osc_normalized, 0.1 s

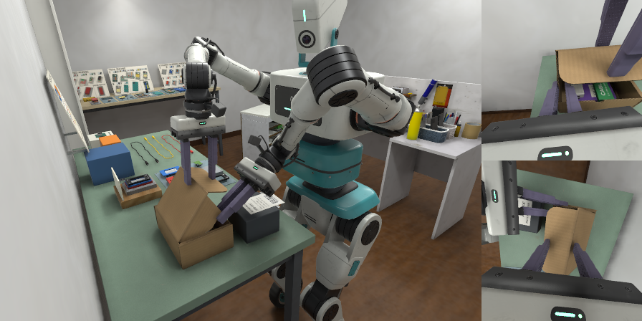R 482 -3 182, 8 0 -100, 100 -1 8, 59. L 476 83 105, 85 1 -53, 4 -100 5, 16. Base. Camera 740 620 519, -48 -78 -41, -84 54 -4

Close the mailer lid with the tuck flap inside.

[0.000, 0.000, 0.000, 0.000, 0.000, 0.000, 0.09, -0.044, 0.000, -0.001, 0.000, 0.000, 0.000, 0.75, 0.000, 0.000, 0.000]
